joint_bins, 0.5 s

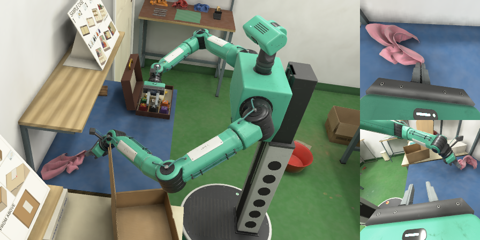R joints 78 57 -98 108 -29 37 -87, 526 -110 973, -3 93 -38, 100 4 1, 33. L joints 62 32 -81 79 35 -46 51, 787 156 820, 68 -16 -72, -22 -98 1, 2. Torso joints 646. Base. Camera 417 1350 2007, -3 -79 -61, -99 -6 13

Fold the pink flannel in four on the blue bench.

128 128 128 128 128 128 128 76 147 145 125 169 180 87 95 7 128 128 128 128
